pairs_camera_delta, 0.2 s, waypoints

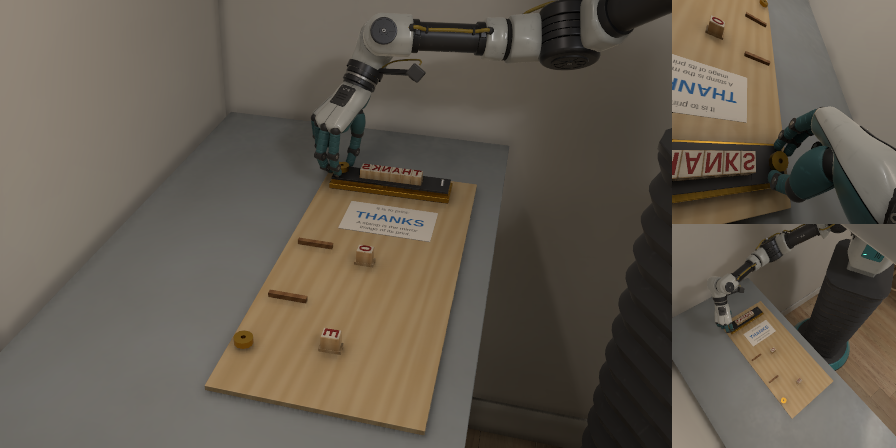R 11 -108 1316, -1 85 53, -69 38 -62, 26, tips 15 26 124, 24 67 126, 6 67 125, -10 41 66, -22 39 59. Base. Camera 654, 1 -85 -53

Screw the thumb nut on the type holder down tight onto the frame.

position x=+0 y=+0 z=+0 rotation rx=-0.1 ry=+5.5 rz=+3.4 grip=-8 thumb thumb_x=+0 thumb_y=+4 thumb_z=+0 index index_x=-1 index_y=-5 index_z=+0 middle middle_x=+0 middle_y=-4 middle_z=+0 ring ring_x=+0 ring_y=+0 ring_z=+0 little little_x=+1 little_y=+0 little_z=-1 | base forward=+0 left=+0 turn_left=+0.0
